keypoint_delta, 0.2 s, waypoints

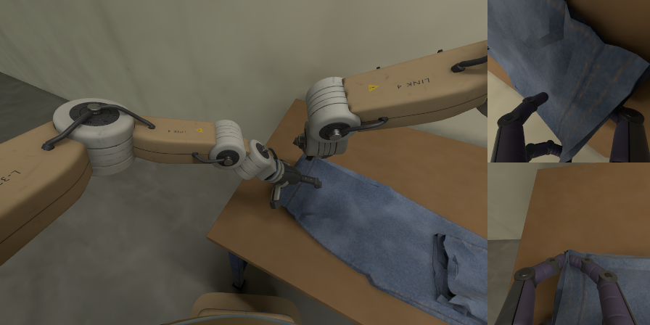R 198 420 418, 21 76 62, 87 14 -47, 0, tips 0 -10 145, 0 6 143. L 174 481 331, 68 71 21, -72 57 39, 61, tips 0 38 146, 0 -39 147. Base. Head 3 49. Camera 1319, 0 75 66, 100 0 0

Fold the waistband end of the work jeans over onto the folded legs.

R500500500500499500500499500t500530480i500461470 L488502486511492494490509506t500491498i500513497 B500500500 E500498
